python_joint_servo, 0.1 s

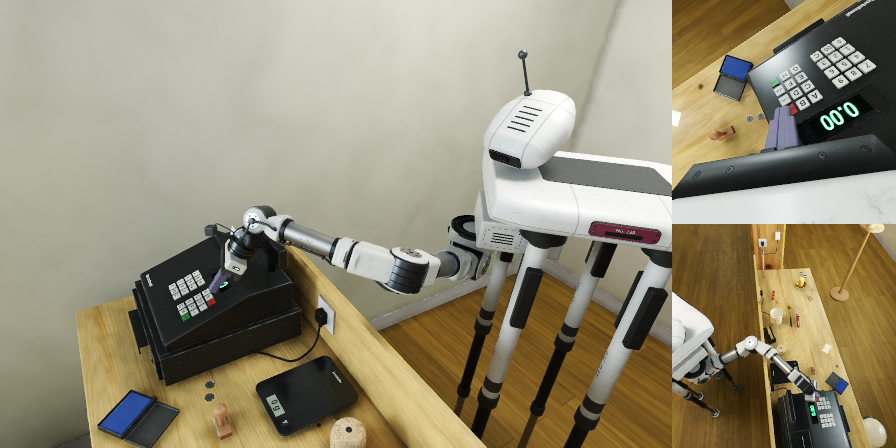R joints -66 110 88 76 93 70 -39, 873 321 230, 49 26 -83, 44 -90 -1, 0. Torso joints 659. Camera 389 1111 925, 19 -85 -49, -97 -24 4
arm.servo_j([-1.160, 1.915, 1.535, 1.318, 1.616, 1.228, -0.682])
arm.gripper.move(0.000)
torso.move(0.659)

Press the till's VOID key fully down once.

arm.servo_j([-1.144, 1.894, 1.553, 1.301, 1.631, 1.210, -0.680])
